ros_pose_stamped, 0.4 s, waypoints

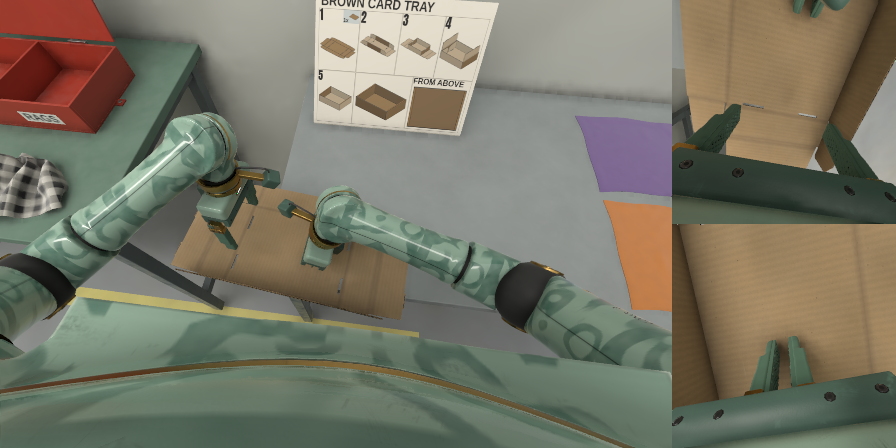R 338 96 797, 1 34 -94, 100 -7 -2, 13. L 360 229 880, -7 0 -100, -99 11 7, 99. Base. Head 7 63. Camera 111 7 1400, 45 5 -89, 12 -99 0
right_pose: {position: {x: 0.3380, y: 0.0957, z: 0.7973}, orientation: {x: -0.723, y: -0.669, z: -0.119, w: 0.123}}
right_gripper: {position: 0.0130}
left_pose: {position: {x: 0.3595, y: 0.2294, z: 0.8800}, orientation: {x: 0.666, y: -0.745, z: -0.025, w: 0.028}}
left_gripper: {position: 0.0992}
base: {forward: 0.0000, left: 0.0000, turn_left: 0.000}
head: {pan: 0.120, tilt: 1.099}

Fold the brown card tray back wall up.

right_pose: {position: {x: 0.3368, y: 0.0954, z: 0.7860}, orientation: {x: -0.725, y: -0.668, z: -0.114, w: 0.124}}
right_gripper: {position: 0.0128}
left_pose: {position: {x: 0.4087, y: 0.2305, z: 0.8785}, orientation: {x: 0.665, y: -0.743, z: -0.054, w: 0.052}}
left_gripper: {position: 0.1032}
base: {forward: -0.0001, left: 0.0000, turn_left: 0.000}
